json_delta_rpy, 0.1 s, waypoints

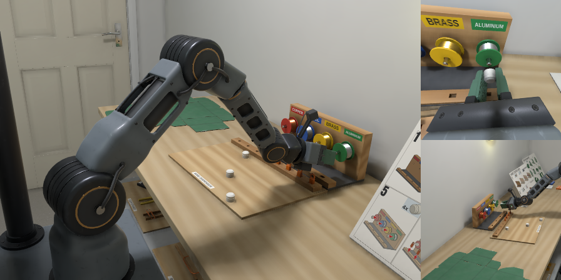R 706 102 885, 95 -6 -32, 3 -96 26, 21. Base. Camera -4 -639 1314, 40 84 -37, 90 -43 2

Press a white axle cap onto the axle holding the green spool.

{"arm": {"position": {"x": 0.8, "y": -0.6, "z": 0.0}, "rotation": {"roll": 0.0, "pitch": 0.0, "yaw": -0.1}, "grip": 0.00}, "base": {"forward": 0.1, "left": 0.0, "turn_left": 0.0}}
